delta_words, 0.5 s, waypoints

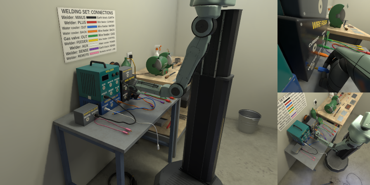R -79 650 1493, -40 89 23, 53 1 85, 4, tips 20 39 128, 24 69 131, 8 54 75, -14 52 67. Base. Camera 1480, 0 37 93, 100 0 0

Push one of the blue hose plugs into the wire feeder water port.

R right 0 close 4t503512495i502488494m500500500r500500500 B500500500
